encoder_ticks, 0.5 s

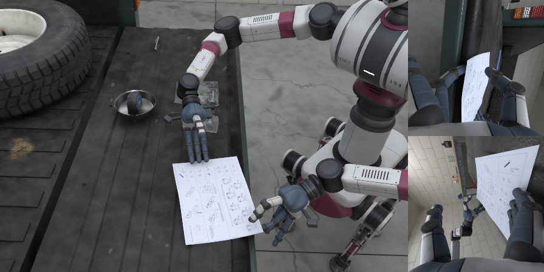R joints 72 62 114 88 150 34 -83, 704 -240 81, 51 82 -26, -13 -22 -97, 126, tips 0 -76 145, 23 74 147, 0 73 147, -23 73 148. L joints 99 29 72 99 2 50 93, 749 36 26, 86 -31 -40, 35 -22 91, 33, tips 0 26 145, 23 -102 129, 0 -24 147, -23 -102 129. Torso joints 119. Camera 1270 353 882, -51 -53 -68, -73 69 2
2868,2750,3344,3049,3753,2431,1100,126,0,-76,145,23,74,147,0,73,147,-23,73,148,3173,2375,2864,3174,2072,2616,3101,33,0,26,145,23,-102,129,0,-24,147,-23,-102,129,119

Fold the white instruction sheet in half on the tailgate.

2867,2749,3343,3048,3753,2431,1098,126,0,-76,145,23,74,147,0,81,143,-23,82,143,3174,2375,2864,3174,2073,2616,3101,15,0,18,145,23,-102,129,0,-14,147,-23,-103,129,118
